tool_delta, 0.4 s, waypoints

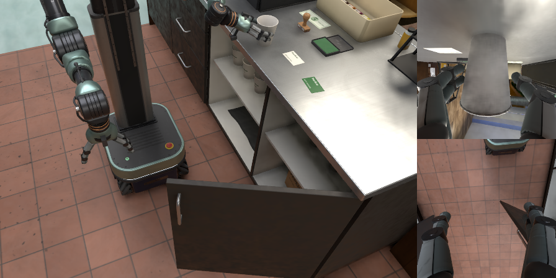R -303 894 693, -5 100 8, 92 2 38, 126, tips 0 -75 146, 12 74 147, -12 74 147. L 252 814 1290, 89 41 20, -22 0 98, 84, tips 0 54 146, 12 -47 147, -12 -47 147. Camera 1758, 2 76 65, 100 -2 0

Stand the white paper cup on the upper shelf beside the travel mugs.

R500499500500500500500 L498500506500500500487t500494500i500507500m500505500
